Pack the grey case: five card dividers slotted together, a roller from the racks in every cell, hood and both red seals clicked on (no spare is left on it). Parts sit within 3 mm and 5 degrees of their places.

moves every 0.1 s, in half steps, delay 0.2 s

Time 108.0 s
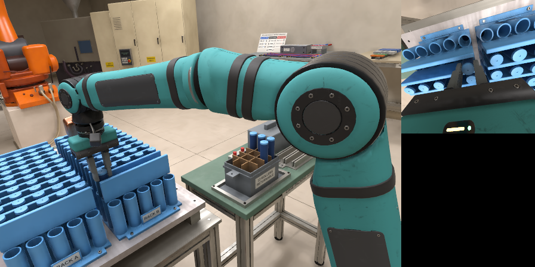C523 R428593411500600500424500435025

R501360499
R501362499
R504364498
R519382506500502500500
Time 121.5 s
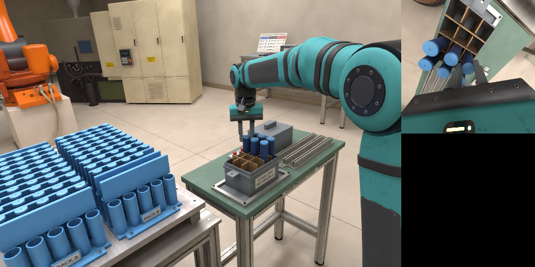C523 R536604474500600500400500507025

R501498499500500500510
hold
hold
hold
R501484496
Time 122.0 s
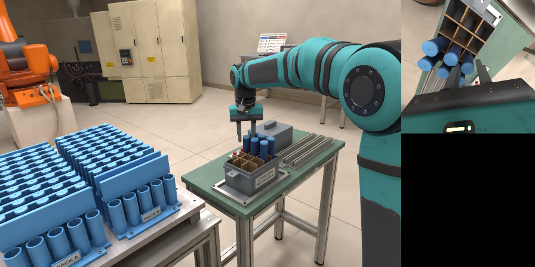C523 R536604474500600499400501507035

R500460497
R494430495
R481404491
R455406481501492501500
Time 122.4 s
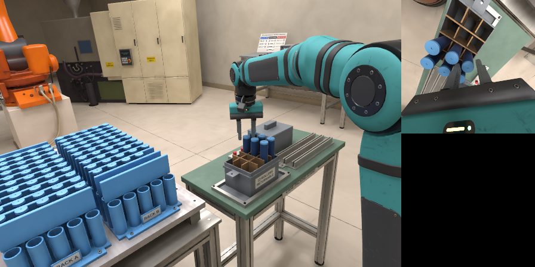C523 R536601474500600500400500507035

R421430468501480501500
R393464456500470500500
R378488450500466500500
R372498447500466500500
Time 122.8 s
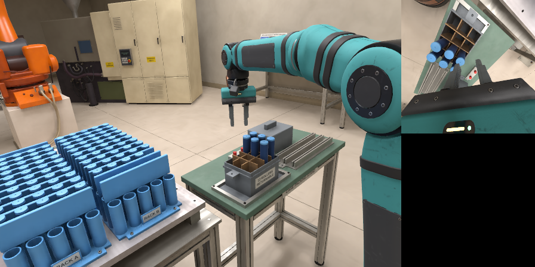C523 R527587471500600500400500500035

R369500448500466503500
R369502448499466501500
R369502448499466501500
R369502448499468501500
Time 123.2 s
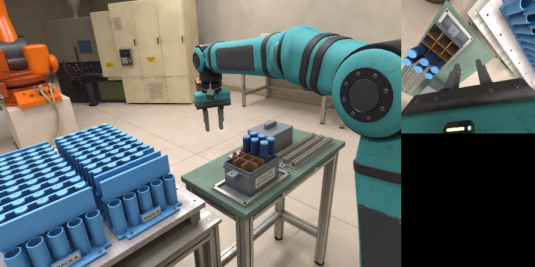C523 R504586462501600500402501479035

R366502448500468503500
R368504449500468503500
R366504448500466503500
R369502448499466501500
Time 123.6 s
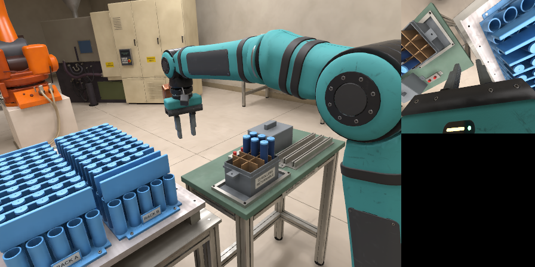C523 R481587453500600500408501461035

R369502448499466501500
R381502453499470501500
R399502459500476503500
R431500472500484503500
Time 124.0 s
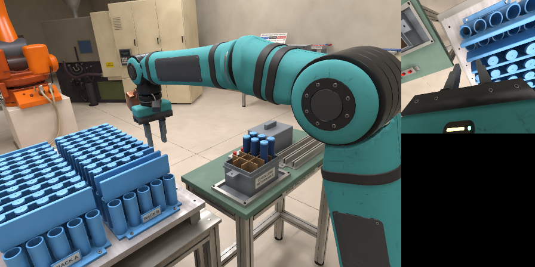C523 R458588445500600500418500442035

R464498483
hold
hold
R500498497500500500500
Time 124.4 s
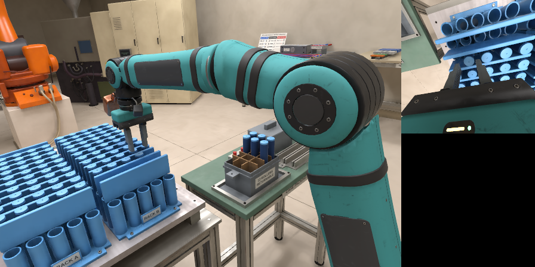C523 R447588440500600500424500435035

hold
R500508497
R500524497
R500540497
R500548497
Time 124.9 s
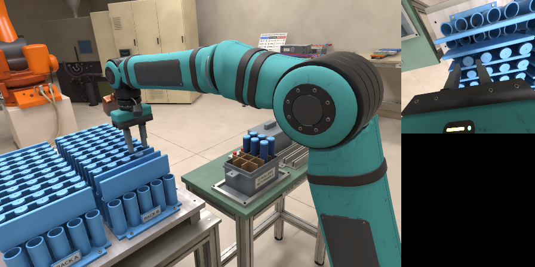C523 R447589440500600500424500435035

R500540497
hold
R501506496
hold
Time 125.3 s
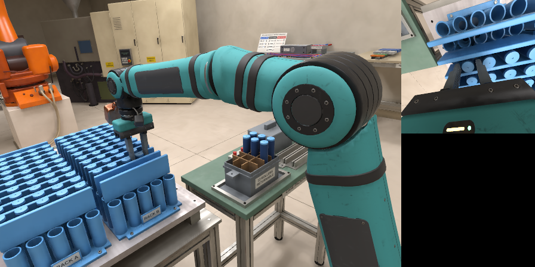C523 R446596440500600500424500435035

R500498497500500500464
R501498499
hold
hold
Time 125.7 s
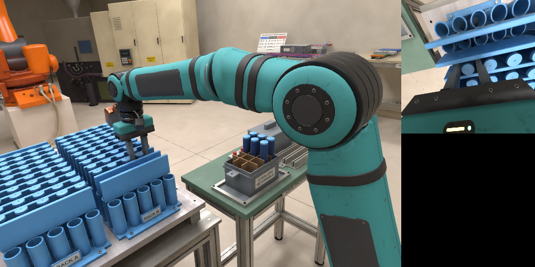C523 R446598440500600500424500435032

R501484499
R500460497
R500424497
R501390496
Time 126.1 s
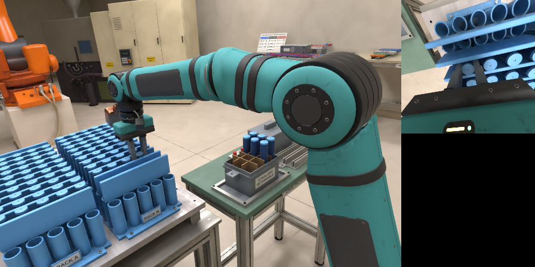C523 R447597440500600500424499435025

R503368497
R501358499
R501358499
R501358499
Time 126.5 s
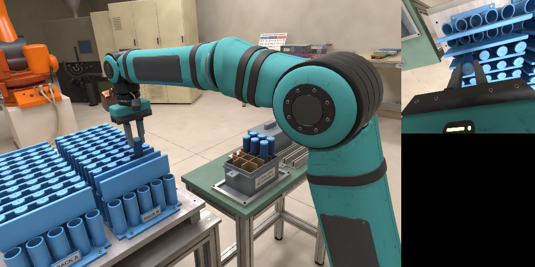C523 R447581440500600500424500435025

R515372498500502500500
R537396501500508500500
R571436505500516500500
R604472511500524500500
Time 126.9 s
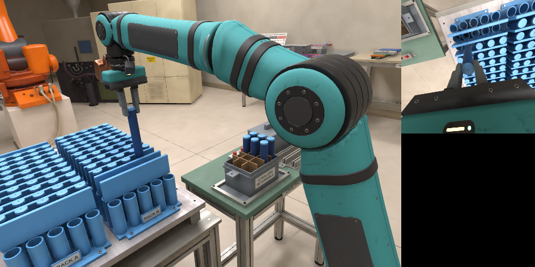C523 R447557440500600500424500435025

R628500514500528500500
R638514515501530499500
R639522517501532499500
R637528517501532499500
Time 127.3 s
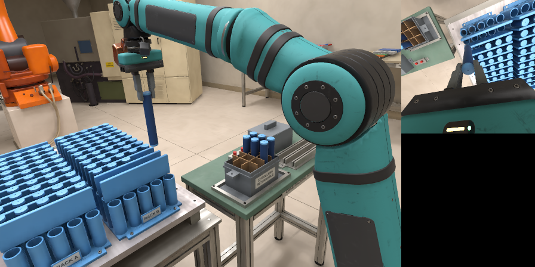C523 R462550442499600500417499445025

R637530517501532499500
R635532515501532499500
R638532515501532499500
R638534515500532497500
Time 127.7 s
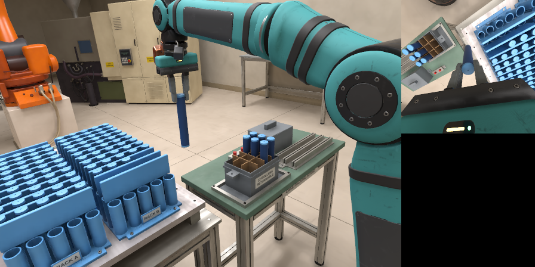C523 R486555446499600500407499462025

R637534517500530497500
R635534515500530497500
R635536515501530499500
R635538515501532499500
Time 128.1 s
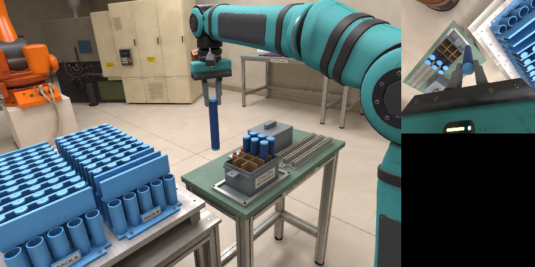C523 R510561449499600499402499481025

R621540513501530499500
R597540513501524499500
R564532507500516497500
R533518503
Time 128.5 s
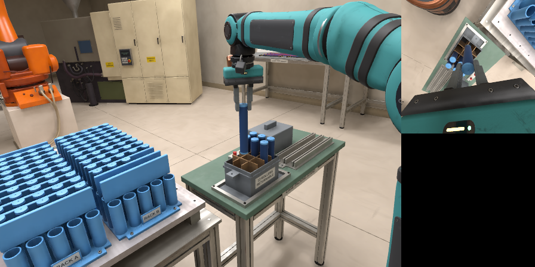C523 R533568452499600500400499500025

hold
hold
hold
R501516499
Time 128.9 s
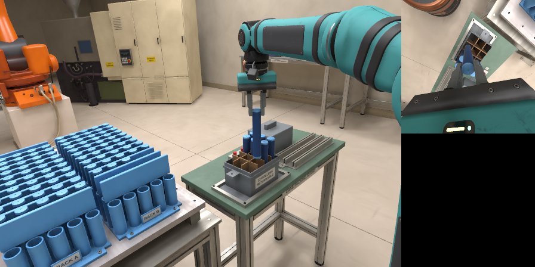C523 R541573453500600499400500507025

R501536499
R501566499
R501586499
R501598499
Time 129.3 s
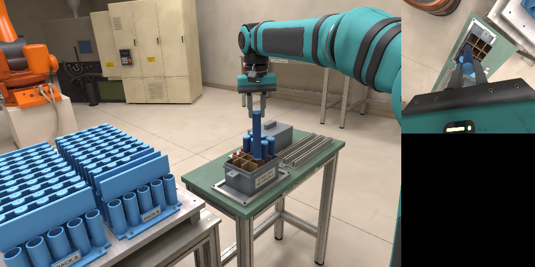C523 R541575453501600499400501507025

R501600499
R500584497
R501568496
R501550496
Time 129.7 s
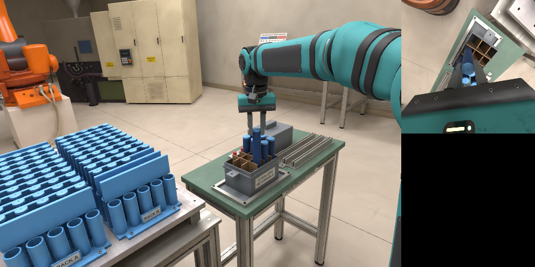C523 R541592454501600499400501507025

R501538496
R501522499
hold
hold
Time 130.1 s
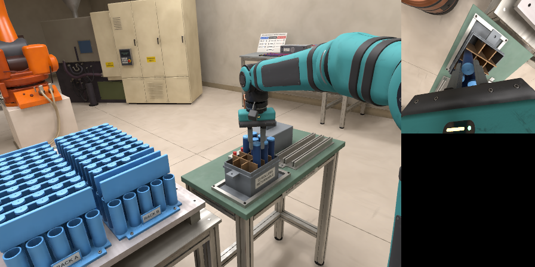C523 R541603453500600499400501507025

hold
R500496497501500501510
hold
hold
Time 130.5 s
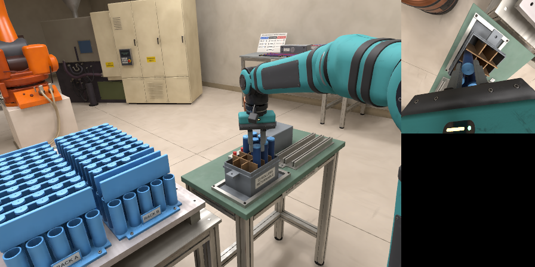C523 R541604453500600499400500507025

R501498499
R501486499
R501462499
R494430497
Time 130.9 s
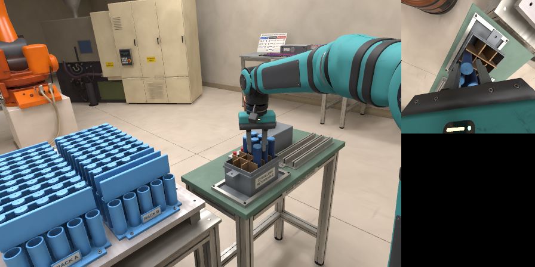C523 R541604453500600500400500507035

R483406492
R456406489500494500500
R423430481500482500500
R391462476500474500500
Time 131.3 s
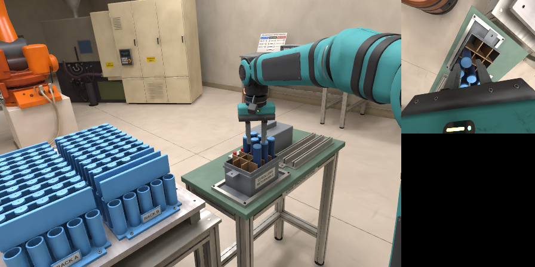C523 R540595453500600500400500507035

R374486471500470500500
R367496470500470500500
R364502470500470500500
R364504470499470501500
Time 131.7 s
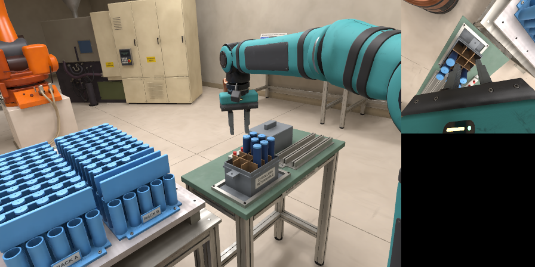C523 R524586450500600500400500494035

R364504470500470503500
R364502470500470503500
R364502470500470503500
R363502472499470501500
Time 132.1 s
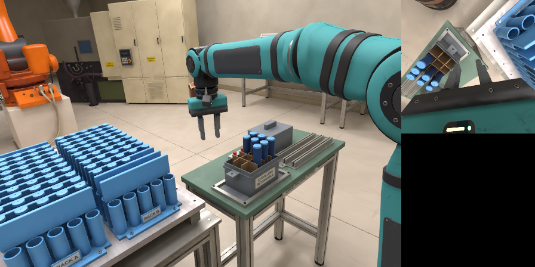C523 R500586445501600500403501476035

R364504470499470501500
R363504469499470501500
R363504469500472503500
R364504470500472503500
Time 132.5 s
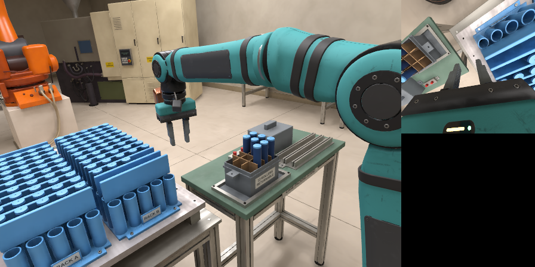C523 R477587441501600500409501459035

R366504472500472503500
R379502473499472501500
R397502476499476501500
R430500482500484500500
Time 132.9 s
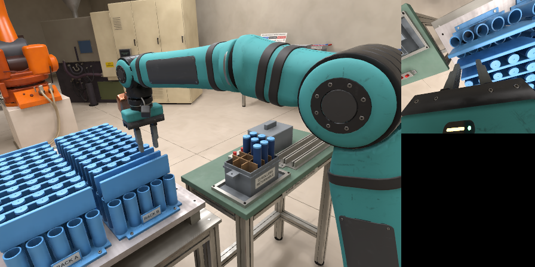C523 R453588436500600501417500444035

R463500490
hold
R499498499500500503500
hold
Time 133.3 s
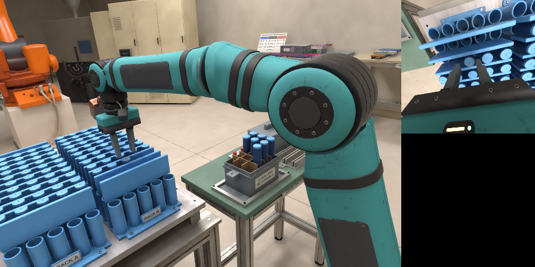C523 R438588433500600500424501435035

hold
hold
R501514499
R500532500
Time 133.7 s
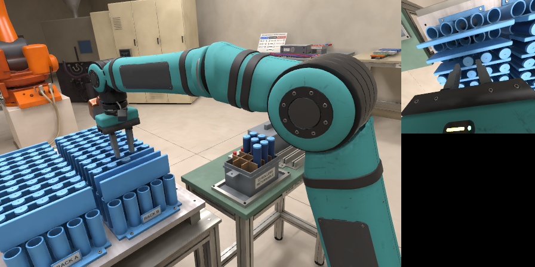C523 R438588433499600500424500434035

R500548500
R500548497
R500532497
R501514496
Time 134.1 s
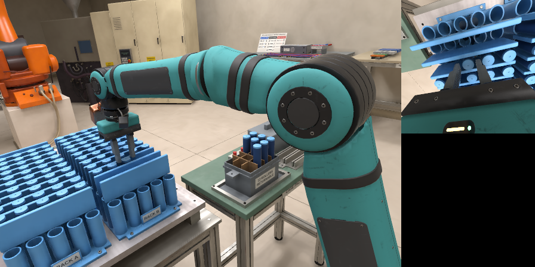C523 R438594433499600500424500435035

hold
R501498499500500500464
R501496499
hold
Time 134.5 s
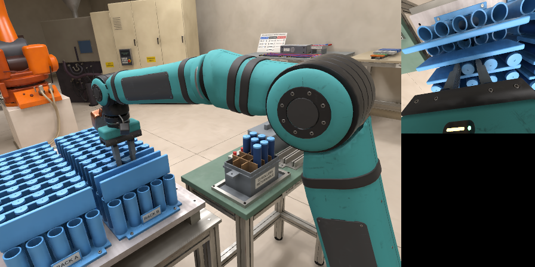C523 R438598433499600500424500435034

hold
R501492499
R501474499
R500448497
R501412496
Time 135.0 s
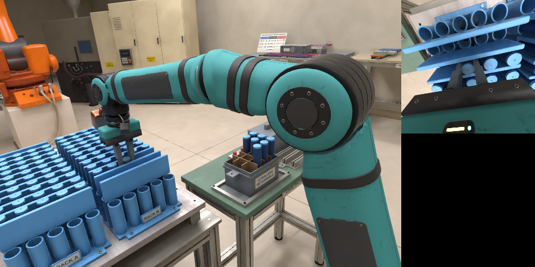C523 R438597433499600500424500435025

R501384496
R503368497
R501364499
R501364499
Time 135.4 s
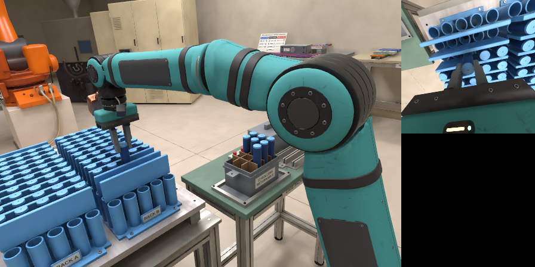C523 R438582433499600500424500435025

R504366498
R517380502500504500500
R537404507500508500500
R570440518500516500500
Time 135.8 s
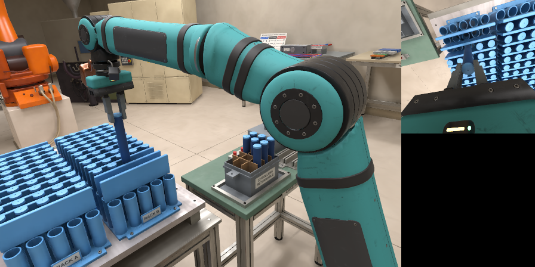C523 R438559433499600500424500435025

R602472525500522500500
R622496533500528500500
R629506534501528499500
R630512536500528497500
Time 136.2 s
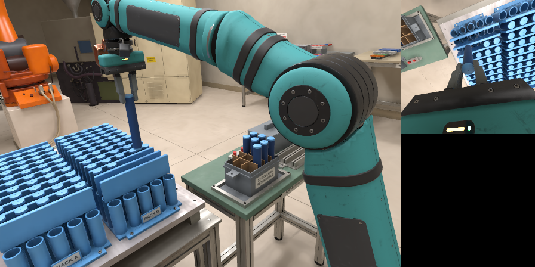C523 R451549437499600500418499442025

R629516534500528497500
R629522534501530499500
R629528534501530499500
R629530531501530499500
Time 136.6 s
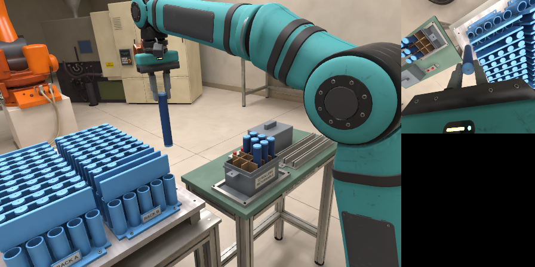C523 R473552443499600500409499458025

R627534533501528499500
R627534533501528499500
R626536534501528499500
R626536534501530499500
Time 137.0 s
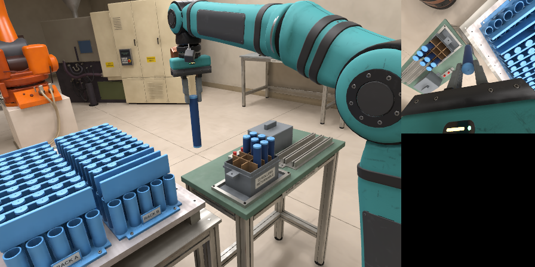C523 R495558449499600500403499474025

R625536533500528497500
R625540533500528497500
R619542530500528497500
R600542524501524499500
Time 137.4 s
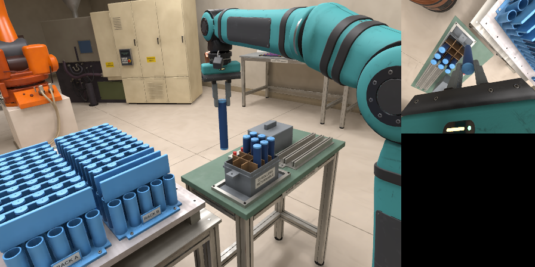C523 R517564456499600500400499492025

R576536518501520499500
R543524509
hold
hold
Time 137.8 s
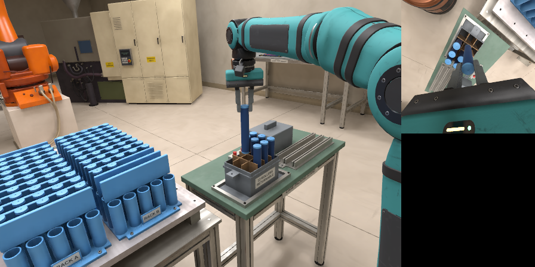C523 R533572460500600500400500506025

hold
hold
hold
R501516499
R501536499
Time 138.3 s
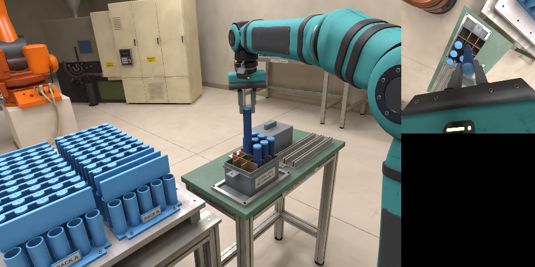C523 R535573461500600500400500507025

R501566499
R501586499
R501600496
R501600496
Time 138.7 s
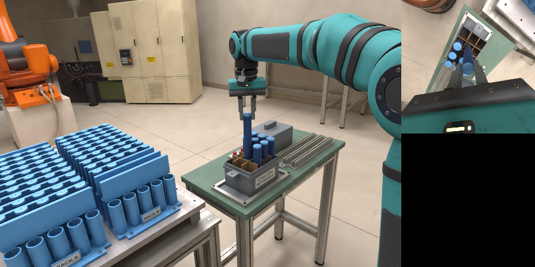C523 R535580461500600500400500507025

R501586496
R501568499
R501550499
R500536497
